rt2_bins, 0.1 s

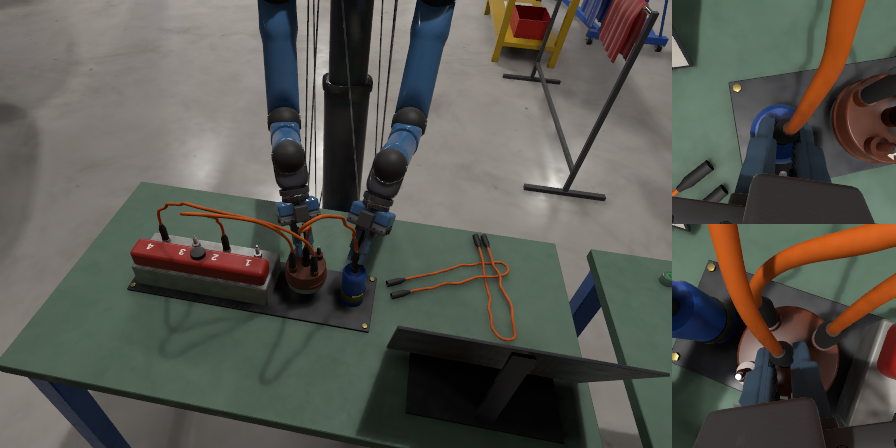R 644 -131 145, 51 17 -84, 31 -95 0, 16. L 675 -7 157, 47 -29 -83, -52 -85 0, 17. Base. Camera 1365 -100 930, -72 4 -70, 2 100 3

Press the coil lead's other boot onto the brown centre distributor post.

0 128 128 128 128 128 128 254 128 128 128 128 128 128 255 128 128 128
